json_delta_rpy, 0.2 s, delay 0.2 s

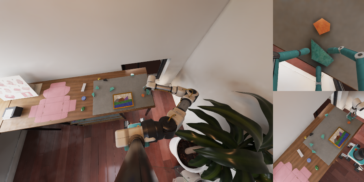R 469 -240 896, 0 0 -100, 100 3 0, 53, tips 0 -33 199, 29 16 199, -29 17 199. Base. Camera 36 -19 1970, 40 -6 -92, -17 -99 0

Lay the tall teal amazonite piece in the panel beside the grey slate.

{"arm": {"position": {"x": 0.0, "y": -0.1, "z": -2.2}, "grip": 0.24, "thumb": {"thumb_x": 0.0, "thumb_y": 2.9, "thumb_z": 0.3}, "index": {"index_x": -2.4, "index_y": -1.5, "index_z": 0.7}, "middle": {"middle_x": 2.0, "middle_y": -1.5, "middle_z": 0.7}}}
